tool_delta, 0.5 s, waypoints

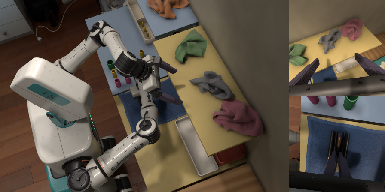R -115 1469 742, 0 100 0, 94 0 34, 11. L 31 1052 594, 64 77 6, 9 0 -100, 128. Base. Camera 1515, -8 88 47, 100 9 0

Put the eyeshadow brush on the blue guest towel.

R500500512500500500498 L500500500 B500500500
